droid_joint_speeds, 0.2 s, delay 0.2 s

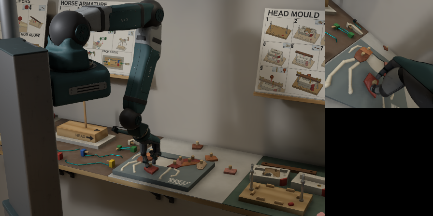R joints -18 82 122 -61 0, 385 119 52, 0 0 -100, 95 30 0, 11, tips 15 29 124, 15 65 126, 7 44 73. Torso joints 968. Camera -473 -1338 820, 50 80 -31, 84 -54 -2

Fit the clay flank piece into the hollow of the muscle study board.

[0.00, 0.00, -0.01, 0.01, 0.00, 0.91, 0.000, 0.012, 0.000, 0.002, -0.015, 0.000, 0.000, 0.000, 0.000, 0.000]
